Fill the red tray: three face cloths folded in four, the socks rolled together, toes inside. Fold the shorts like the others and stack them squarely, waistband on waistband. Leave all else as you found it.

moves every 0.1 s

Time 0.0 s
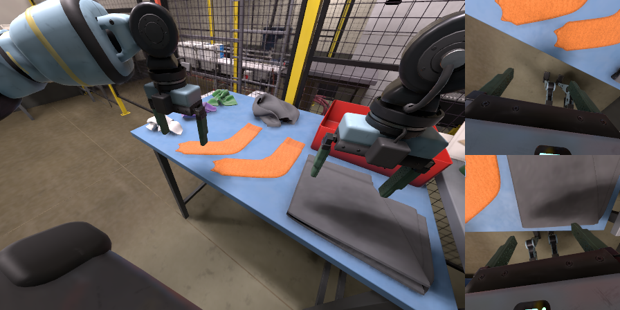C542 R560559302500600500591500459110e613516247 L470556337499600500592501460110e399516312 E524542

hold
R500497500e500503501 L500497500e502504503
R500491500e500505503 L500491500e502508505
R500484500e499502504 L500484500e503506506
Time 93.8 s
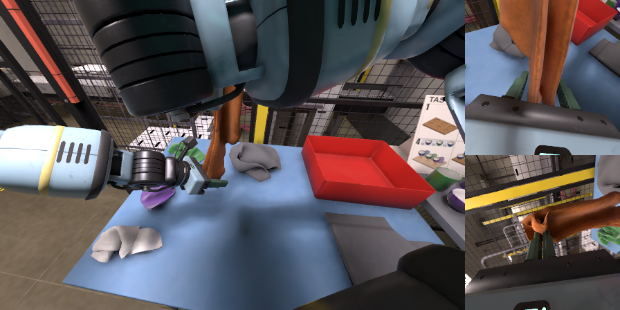C540 R498513340516521596497598480005e564493303 L493590337568559544554501416057e406515273 E486540

hold
hold
R499502499
R498503498
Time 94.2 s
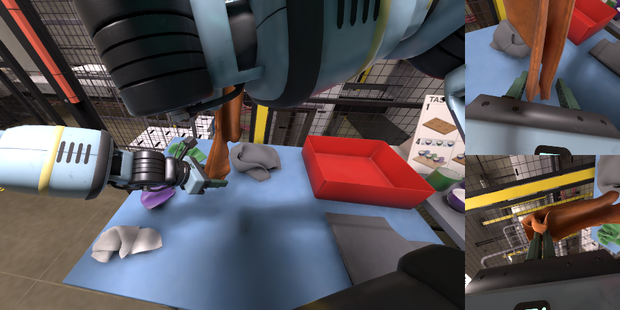C540 R498513340516521596496598479005e564493303 L493590337568559544554501416057e406515273 E486540

R498503499
hold
hold
hold
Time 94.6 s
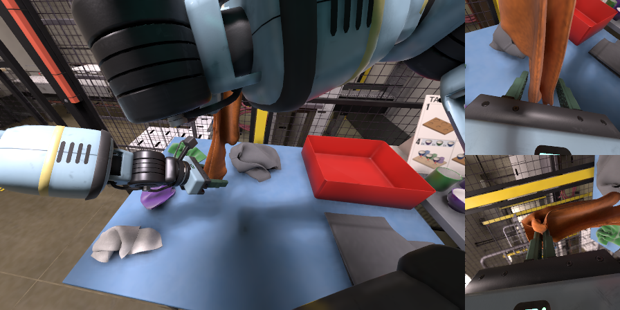C540 R497514340516521596497598480005e563493303 L493590337568559544554501416057e406515273 E486540

L500500500500501500460
L500500500500501500460
L501500500500500500460
L500501500500500500461
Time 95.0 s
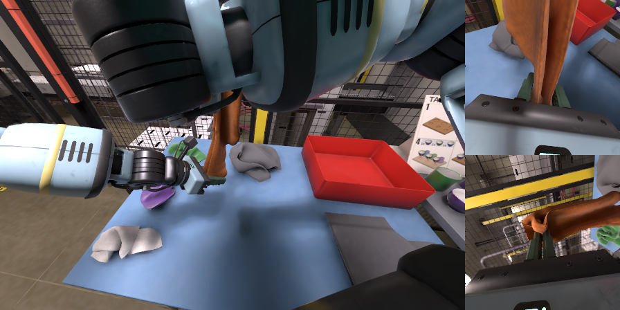C540 R497514340516521596497598480005e563493303 L493590337568559544554501416025e407514273 E486540

L499500500500500500500
hold
hold
hold
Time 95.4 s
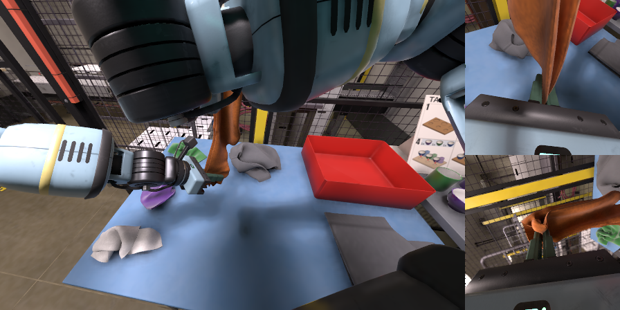C540 R497514340516521596497598480005e563493303 L493590337568559544554501416005e407513273 E486540

hold
hold
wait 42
R502507496498495500500
R504514491496489500500
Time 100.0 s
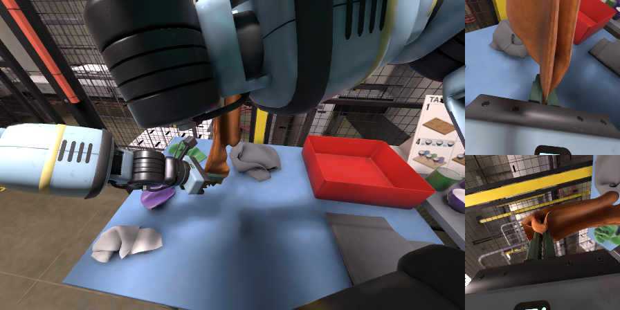C540 R498516338511523597498597477005e565494304 L493590337568559544554501416005e407513273 E486540

R505516490494486500500
R505516491494486500500
R505516491494487500500
R504517491495487499500
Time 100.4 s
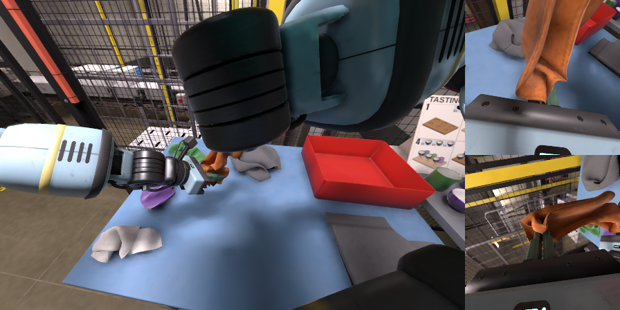C540 R500523334491531595504595469005e576498306 L493590337568559544554501416005e407514273 E486540

R504517490495486499500
R504516490494486500500
R505517491494487500500
R504515491495488499500
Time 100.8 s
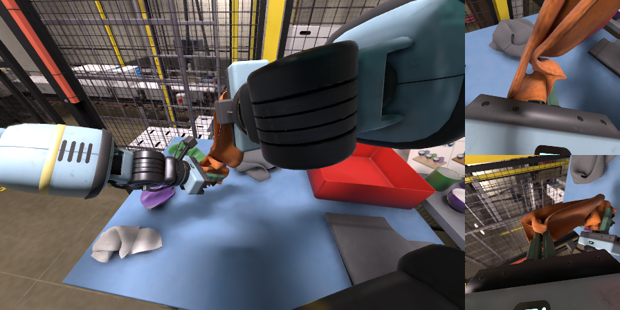C540 R502530330472538588512592463005e588504307 L493590337568559544554501416005e407514273 E486540

R502509494497492499500
hold
hold
R500500501
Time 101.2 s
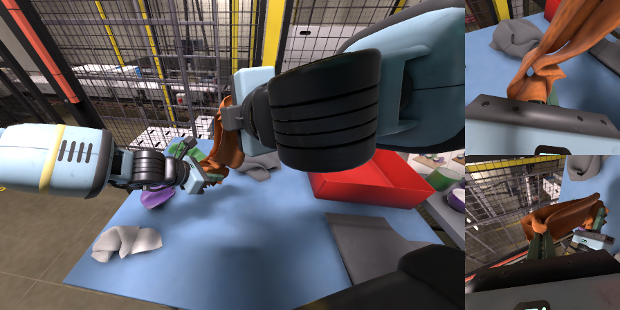C540 R502532329468540586514592462005e592506306 L493590337568559544554501416005e407513273 E486540

hold
hold
hold
R501500501499500500500
hold
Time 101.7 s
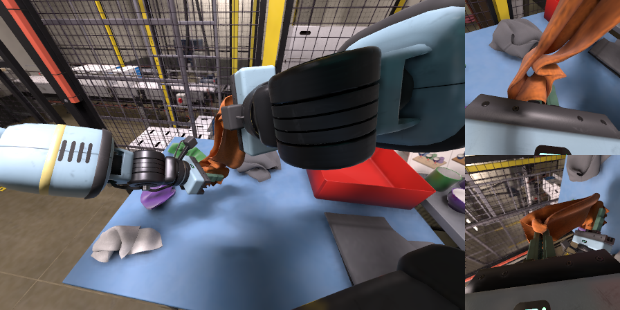C540 R503532329469541586514591462005e593506306 L493590337568559544554501416005e407513273 E486540

hold
hold
hold
L502500499500500499500
L506501497500501498500
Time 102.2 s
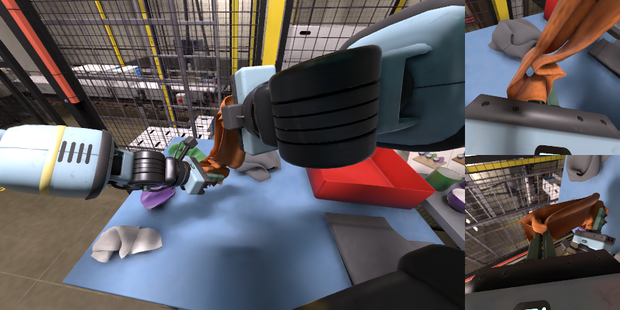C540 R502532329469541586514591462005e593506306 L494590336569558543553500415005e406514273 E486540

L510502496500503497500
L514502494500504496500
R500500500 L517502492501504495500
L520501491502505493500
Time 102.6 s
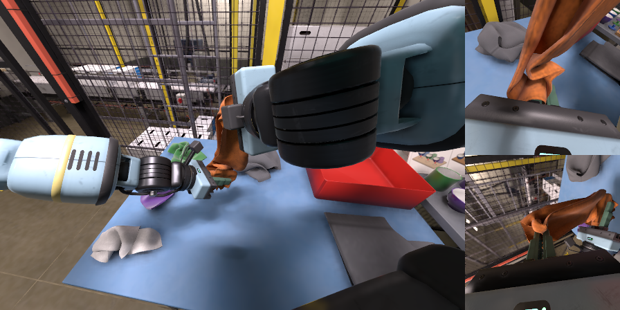C540 R502532329468541586514591462005e593506306 L500591333575553540548498412005e405520274 E486540

L521500491502505492500
L521498491502505491500
L520497491503505490500
L519495492504504489500
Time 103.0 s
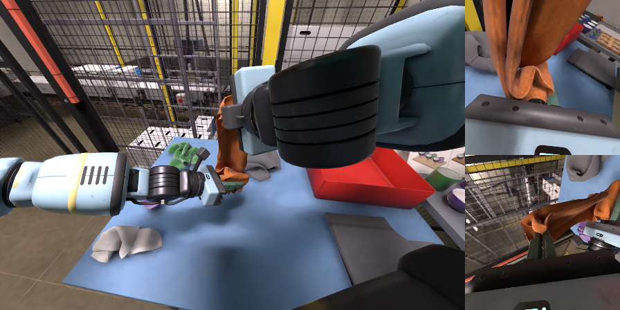C540 R502532329468541586514591462005e593506306 L510590330584541536541495409005e403533276 E486540

L516494494504502488500
L512493496504501488500
L507492498505500488500
L502492501506498489500
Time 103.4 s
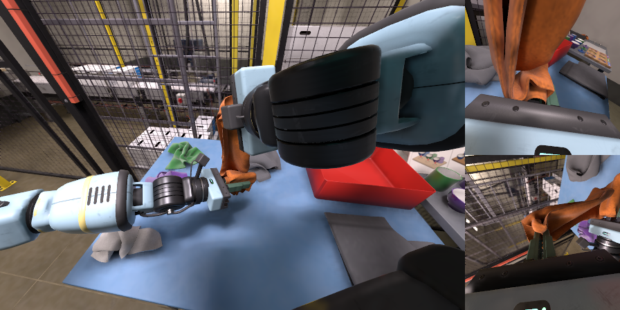C540 R502532329468541586514591462005e593506306 L514586328590523537539495408005e399552273 E486540

L497494504506497490500
L492495506506495490500
L488496508505494491500
L484499509505493493500
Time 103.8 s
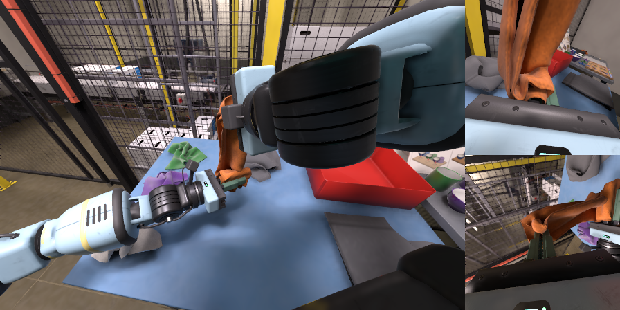C540 R502532329468541586514591462005e593506306 L510584331589507545546497411005e397570266 E486540

L482501509505492494500
L480504508504492495500
L479505508504492496500
L479506508504493497500
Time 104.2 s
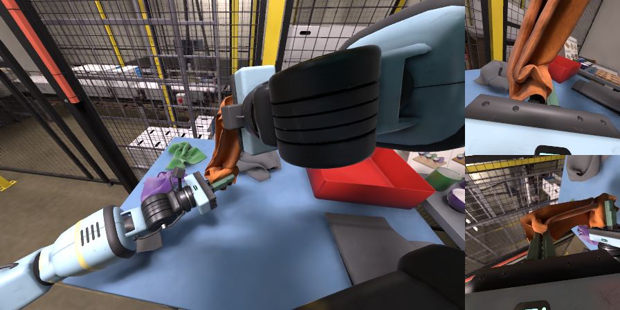C540 R502532329468541586514591462005e593506306 L501586335583498556556500417005e396584257 E486540

L480507507503493498500
L482507505502494499500
L486506503501495499500
L490504503501496499500
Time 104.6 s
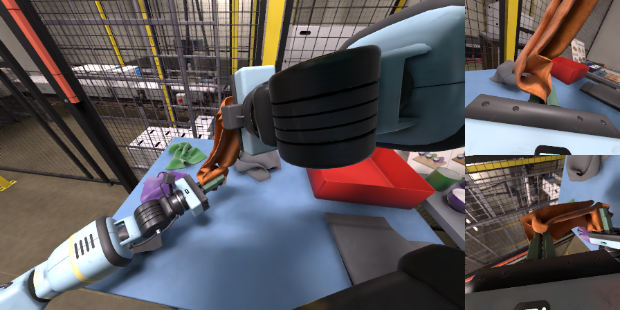C540 R502532329468541586514591462005e593506306 L494589337578495562562501422005e395590250 E486540

L494504502501497500500
L497502501
L499500500
hold
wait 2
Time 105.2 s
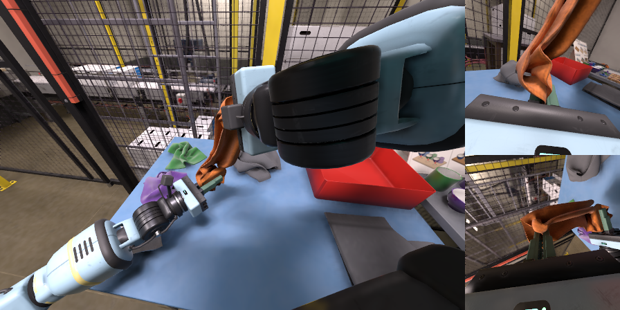C540 R502532329469541586514591462005e593506306 L493589337577495563564502423005e395592249 E486540

hold
R502511497494499497500
R503522494488498495500
R504525494486497494500
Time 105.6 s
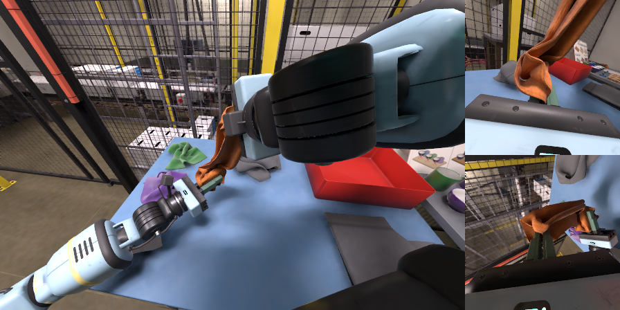C540 R503538328469552580519586452005e593508307 L493589337577495563564502423005e395592249 E486540

R504525494486497494500
R504525494485497494500
R504526494485498494500
R504526494485498494500e500507502
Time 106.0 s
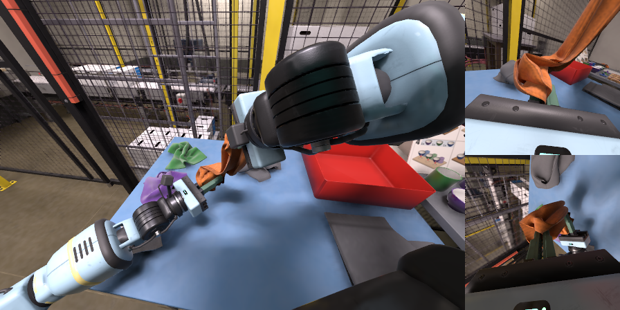C540 R505549325472571565529571435005e595512308 L493589337577495563564502423005e395592249 E486540

R504526493486497493500e500506502
R504525493486497493500e500507503
R504525494485497494500
R504525494485498494500
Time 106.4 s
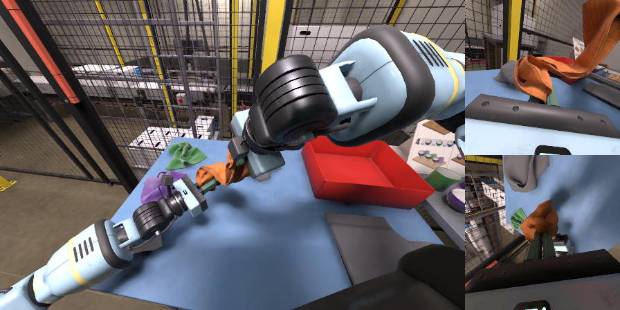C540 R507561322477586546538552423005e595515310 L493590337577495563564502423005e395592249 E486540

R504526493486498494500
R505529488487497493500
R507532483487496493500
R507533481488496493500e495511504
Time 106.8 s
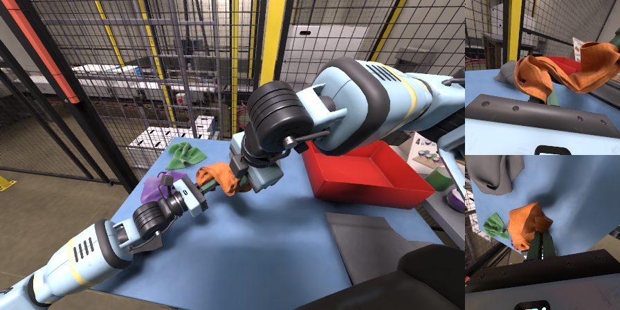C540 R509574316485595527546531417005e594521312 L493590337577495563564502423005e395592249 E486540

R507534481488496492500
R507533480487496492500
R507533480487496493500
R508534481488496493500
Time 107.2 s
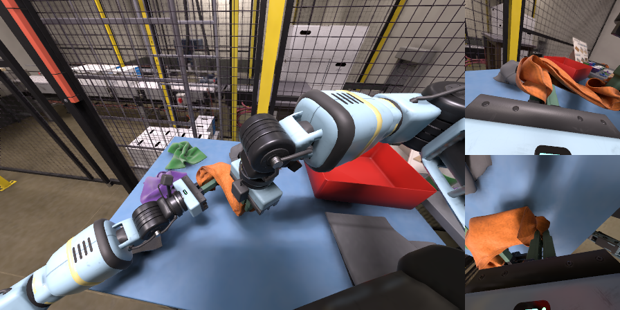C540 R512588307495600508554510416005e592527314 L493589337577495563564502423005e395592248 E486540

R508533481489496493500
R511525480493497496500
R514517480497498499500e509507498
R516514480499498500500e512505497
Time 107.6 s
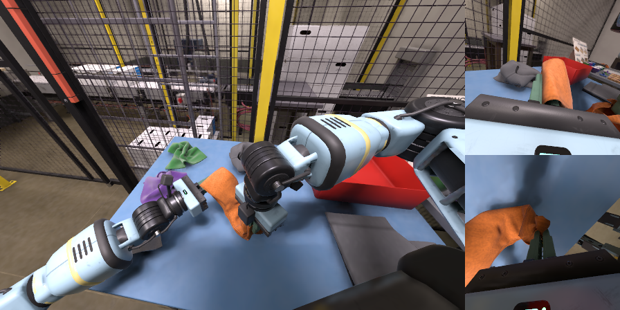C540 R518599299500600500557500418005e592533315 L493589337577495563564502423005e395592248 E486540

R516514480500498500500e512506497
R516514480
R515513481500499500500
R516514480500498499500
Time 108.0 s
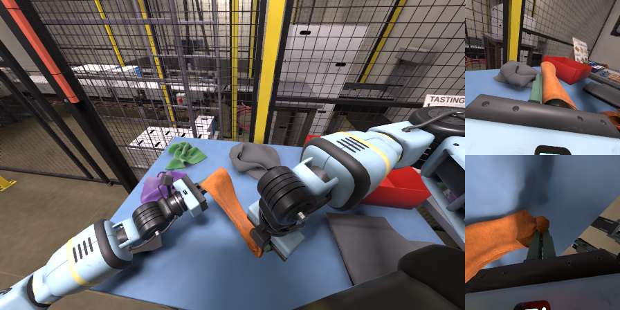C540 R525605290500600500559500419005e597537313 L493589337577495563564502423005e395592248 E486540

R514514483500498499500
R504515497501499501500
R493515512502499502500
R488515519502500502500
